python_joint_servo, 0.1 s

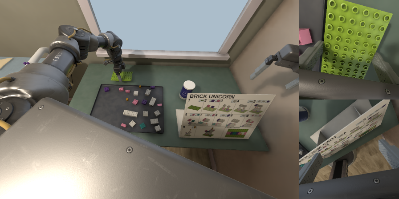R joints 130 30 -127 97 -72 32 151, 544 -287 387, 0 0 -100, 0 -100 0, 110. L joints 82 37 -117 50 -62 15 39, 598 474 59, -1 -1 -100, 94 35 -1, 94. Torso joints 766. Head 23 58. Camera 114 27 697, 48 20 -85, 39 -92 0
right.servo_j([2.272, 0.521, -2.216, 1.687, -1.250, 0.560, 2.630])
right.gripper.move(0.110)
left.servo_j([1.433, 0.648, -2.034, 0.880, -1.075, 0.255, 0.681])
left.gripper.move(0.094)
torso.move(0.766)
head.move(0.400, 1.019)

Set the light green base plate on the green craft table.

right.servo_j([2.273, 0.521, -2.215, 1.691, -1.251, 0.560, 2.634])
left.servo_j([1.372, 0.551, -2.072, 0.666, -1.038, 0.342, 0.631])
left.gripper.move(0.089)
